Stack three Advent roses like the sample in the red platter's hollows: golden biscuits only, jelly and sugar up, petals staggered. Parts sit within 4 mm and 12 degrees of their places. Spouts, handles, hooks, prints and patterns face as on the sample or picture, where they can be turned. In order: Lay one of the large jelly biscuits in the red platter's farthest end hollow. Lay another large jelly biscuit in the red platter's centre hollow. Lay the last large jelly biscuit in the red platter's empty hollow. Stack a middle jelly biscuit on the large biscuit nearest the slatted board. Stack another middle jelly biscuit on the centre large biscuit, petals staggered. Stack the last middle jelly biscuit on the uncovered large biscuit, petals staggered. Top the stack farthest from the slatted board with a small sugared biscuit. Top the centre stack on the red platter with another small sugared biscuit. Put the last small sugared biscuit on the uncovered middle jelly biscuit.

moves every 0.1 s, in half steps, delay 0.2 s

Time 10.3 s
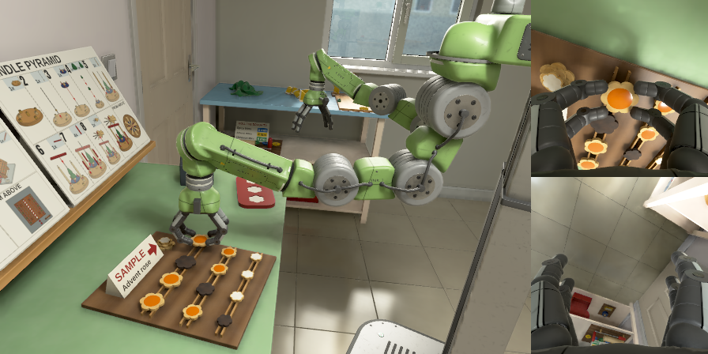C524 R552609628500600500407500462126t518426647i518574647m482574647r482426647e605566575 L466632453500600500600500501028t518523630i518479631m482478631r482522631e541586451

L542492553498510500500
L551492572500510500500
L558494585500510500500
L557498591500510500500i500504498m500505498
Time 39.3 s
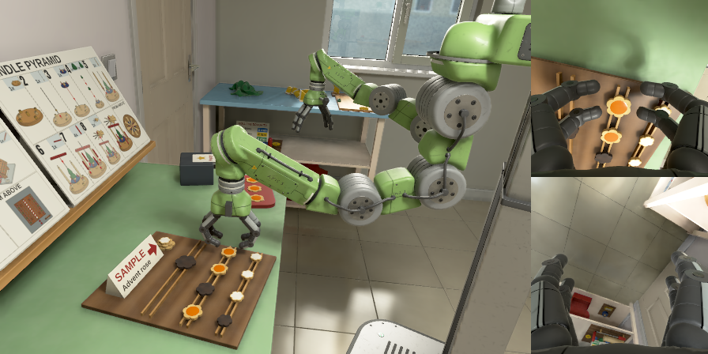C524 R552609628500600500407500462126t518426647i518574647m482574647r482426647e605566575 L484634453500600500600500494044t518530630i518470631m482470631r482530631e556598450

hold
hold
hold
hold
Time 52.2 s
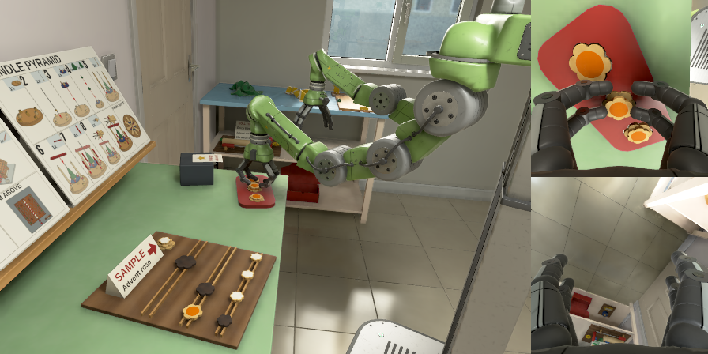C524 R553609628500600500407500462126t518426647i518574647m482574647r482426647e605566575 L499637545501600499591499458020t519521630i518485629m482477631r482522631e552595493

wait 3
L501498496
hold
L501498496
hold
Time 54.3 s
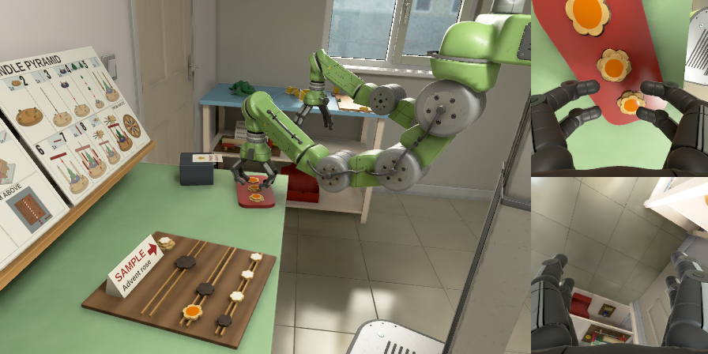C524 R553609628500600500407500462126t518426647i518574647m482574647r482426647e605566575 L496631531500600500595500468045t519531631i518470631m482470631r482530631e552596486

L478500386498486500500
L478500388498484500500
L478498388498484498500
L478498388498484498500
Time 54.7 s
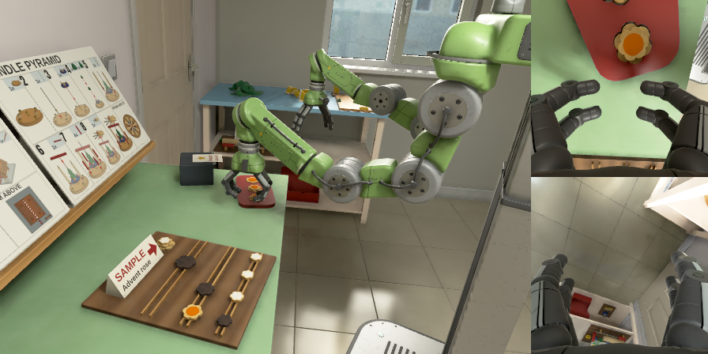C524 R552609628500600500407500462126t518426647i518574647m482574647r482426647e605566575 L491631508500600501598500479045t519531631i518470631m482470631r482530631e554596473

L476500388498486500500
L478500390500486500500
L478498390500484500500
L478498390498484500500
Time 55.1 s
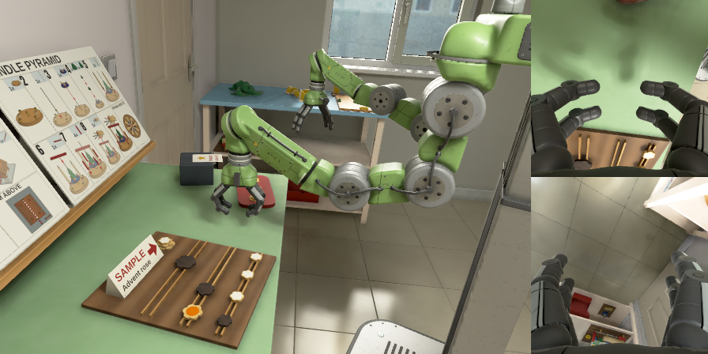C524 R552609628500600500407500462126t518426647i518574647m482574647r482426647e605566575 L486631485501600501599499490045t519531631i518470631m482470631r482530631e555596463

L478500388498484500500
L478498390498486500500
L478498390498486500500
L478498390498484500500
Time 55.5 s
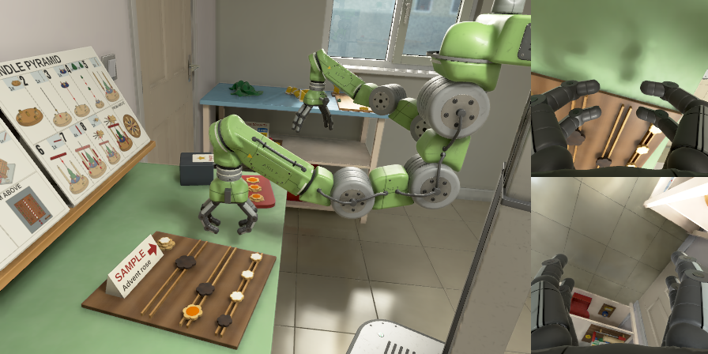C524 R552609628500600500407500462126t518426647i518574647m482574647r482426647e605566575 L481631462501600501600499501045t519531631i518470631m482470631r482530631e553595454

L478498390498484502500
L478498390498486502500
L478498390498486500500
L478498390500484500500
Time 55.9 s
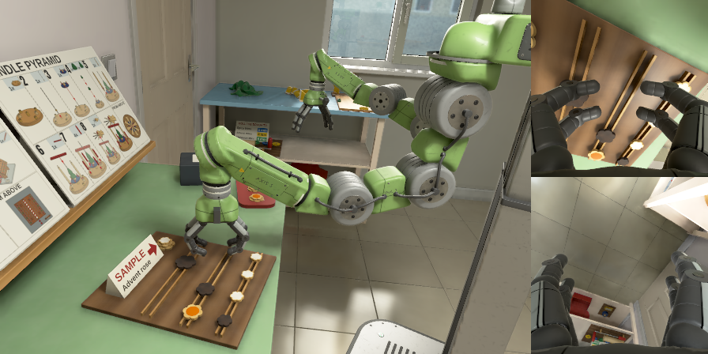C524 R552609628500600500407500462126t518426647i518574647m482574647r482426647e605566575 L476631439500600501599500512045t519531631i518470631m482470631r482530631e549595446

L478500390500484502500
L480502398498484502500
L483506407498484500500
L487514429498486500500
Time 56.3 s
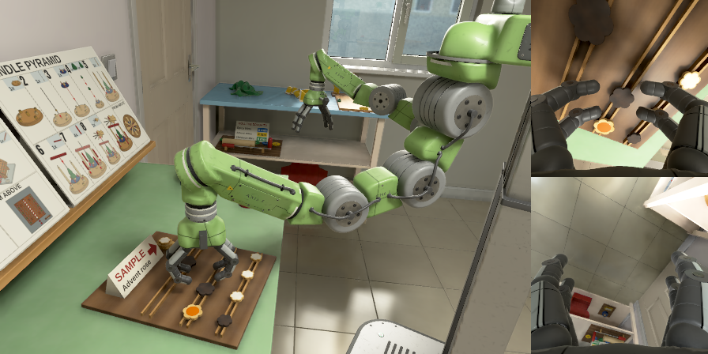C524 R552609628500600500407500462126t518426647i518574647m482574647r482426647e605566575 L471631416501600501597499523045t519531631i518470631m482470631r482530631e543593435

L492522455498486502500
L498516480
L501504496
hold
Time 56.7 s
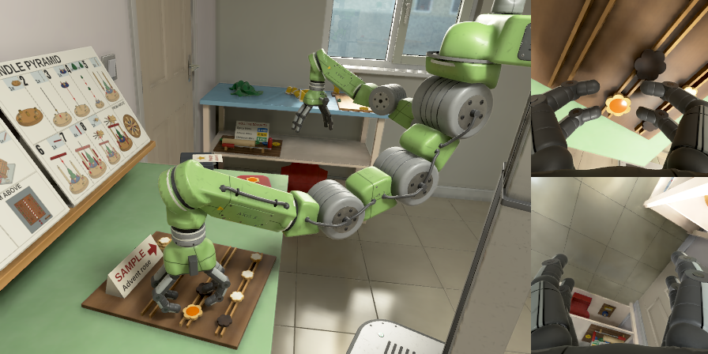C524 R552608628500600500407500462126t518426647i518574647m482574647r482426647e605566575 L469635403501600501594499533045t519531631i518470631m482470631r482530631e538592428

hold
hold
hold
L503498504
hold
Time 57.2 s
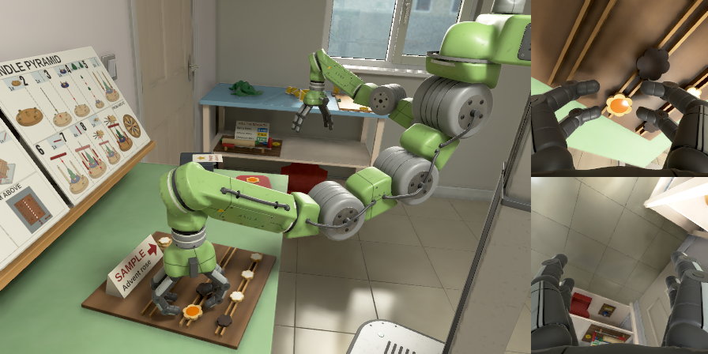C524 R552609628500600500407500462126t518426647i518574647m482574647r482426647e605566575 L468635402500600500594500533045t519531631i518470631m482470631r482530631e538593428

hold
hold
L502506502500498500500t500497500i500505500m500505500r500495500
L502512502t500491500i500510500m500511500
L502510502t500494500i500507500r500495500
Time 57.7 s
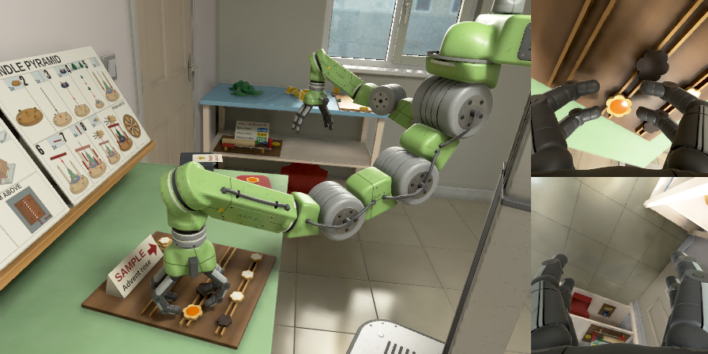C524 R552609628500600500407500462126t518426647i518574647m482574647r482426647e605566575 L468635403500600500594500533045t519531631i518470631m482470631r482530631e538593428

L502504502t500496500i500505500m500505500r500495500
Li500503500m500503500r500495500
Lt500499500i500503500m500501500r500499500
Lt500498500m500501500
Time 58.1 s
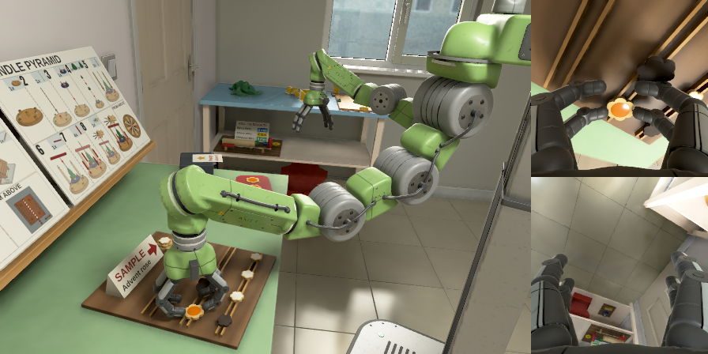C524 R552608628500600500407500462126t518426647i518574647m482574647r482426647e605566575 L469637403500600501594500534030t519524630i518477631m482479631r482525631e539594428

Li500501500r500499500
Lt500499499i500503498m500504498r500495498
hold
hold
L502498500i500501500
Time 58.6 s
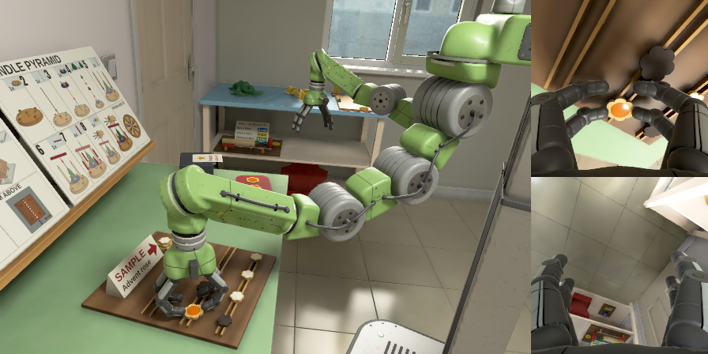C524 R552609628500600500407500462126t518426647i518574647m482574647r482426647e605566575 L468637403500600500594500534026t519522630i518480630m482479631r482524631e539594428

L502492500
L502484500
L502476502
L502472502
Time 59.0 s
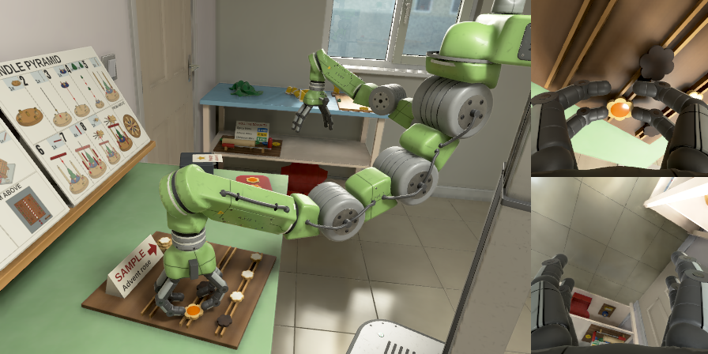C524 R552609628500600500407500462126t518426647i518574647m482574647r482426647e605566575 L468636403500600500594500534023t519522629i518483629m482479630r482523631e539594428

hold
L502490500
hold
hold
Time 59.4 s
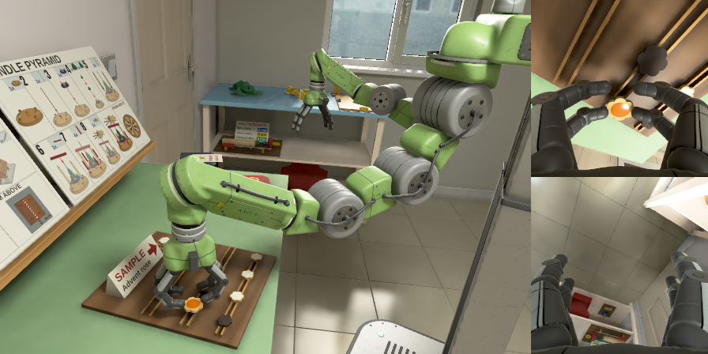C524 R552608628500600500407500462126t518426647i518574647m482574647r482426647e605566575 L468632403500600500594500534023t519522629i518483629m482479630r482523631e538592428

hold
L510494521500504500500
L518492544500510500500
L526490568500514500500
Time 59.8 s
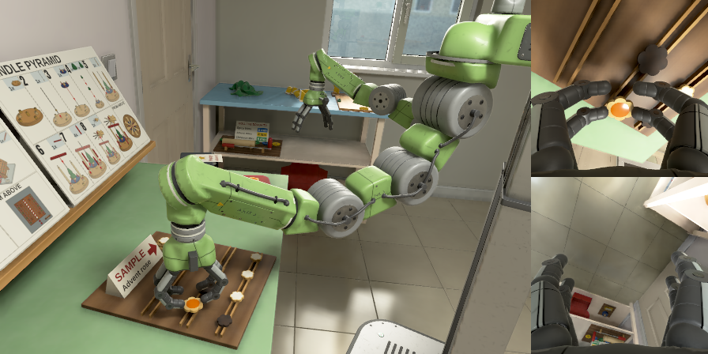C524 R552609628500600500407500462126t518426647i518574647m482574647r482426647e605566575 L468632403500600500594500534023t519522629i518483629m482479630r482523631e538591428

L534492585500514500500
L536494601500514500500
L538498609500514498500
L536498611500516498500
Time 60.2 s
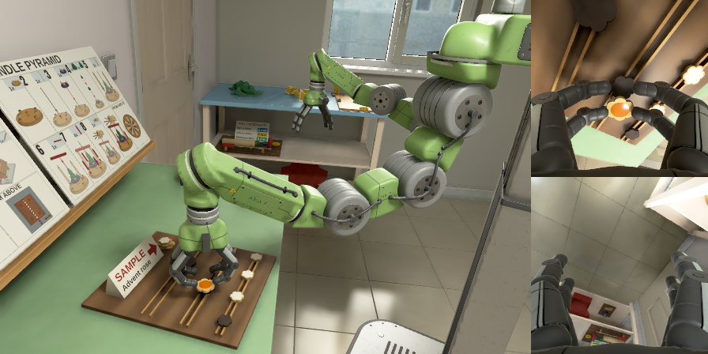C524 R552609628500600500407500462126t518426647i518574647m482574647r482426647e605566575 L474631418500600500597500525023t519522629i518483629m482479630r482523631e543594434

L536498611502514498500
L535498614502514500500
L533500614502514500500
L531500614502514498500
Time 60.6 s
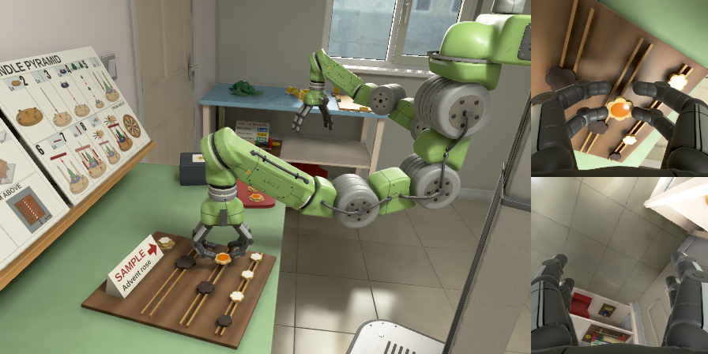C524 R552609628500600500407500462126t518426647i518574647m482574647r482426647e605566575 L481631441500600500599500515023t519522629i518483629m482479630r482523631e552596445

L529500615502514498500
L527500615502514500500
L526500613502514500500
L524498613502514500500
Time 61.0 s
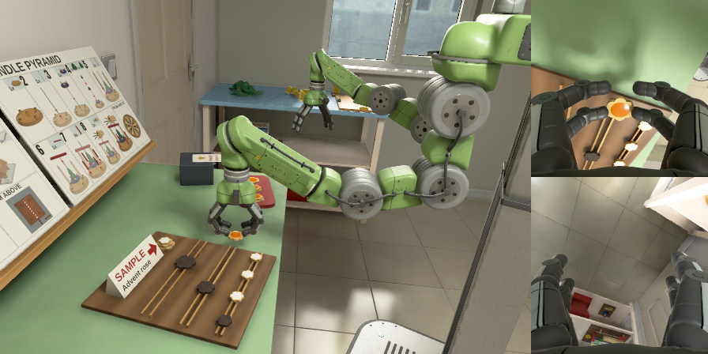C524 R552609628500600500407500462126t518426647i518574647m482574647r482426647e605566575 L487631465501600499600499504023t519522629i518483629m482479630r482523631e557595453

L522498614500514500500
L520498614500516500500
L518498615502516500500
L516498615502514500500
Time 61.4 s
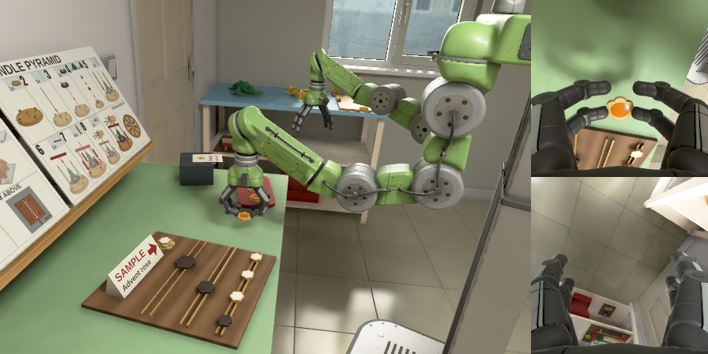C524 R552609628500600500407500462126t518426647i518574647m482574647r482426647e605566575 L492631489501600499600499494023t519522629i518483629m482479630r482523631e559596462

L516498613502514500500
L514498613502514500500
L512496614502514500500
L510496614502514500500
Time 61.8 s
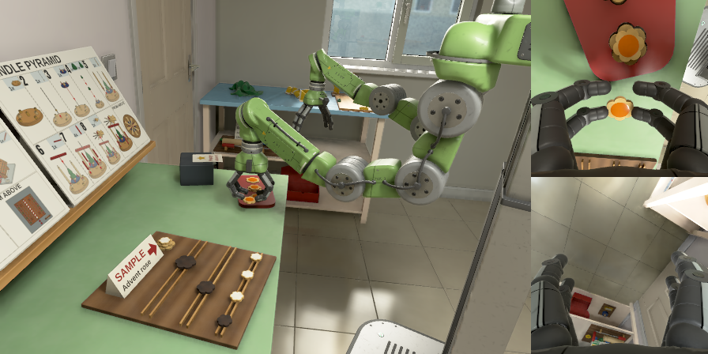C524 R552609628500600500407500462126t518426647i518574647m482574647r482426647e605566575 L495631513501600499599499483023t519522629i518483629m482479630r482523631e556595473

L508498614502514500500
L506498615502514502500
L506498613502514502500
L505502605504514501500
